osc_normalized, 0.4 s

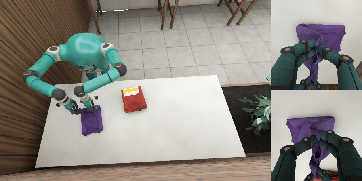R 577 -20 973, 11 1 -99, -98 -18 -11, 0, tips 0 -7 143, 12 8 145, -12 9 145. L 563 104 973, 12 1 -99, 98 17 12, 0, tips 0 7 143, 12 -8 145, -12 -7 145. Base. Camera 915 465 1963, -43 -2 -90, 4 100 -4

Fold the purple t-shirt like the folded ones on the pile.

[0.222, 0.040, -0.121, 0.014, -0.020, -0.009, 1.00, 0.000, 0.000, 0.000, 0.000, 0.000, 0.000, 0.000, 0.000, 0.000, 0.231, 0.045, -0.118, 0.004, -0.029, 0.001, 1.00, 0.000, 0.000, 0.000, 0.000, 0.000, 0.000, 0.000, 0.000, 0.000, 0.000, 0.000, 0.000]
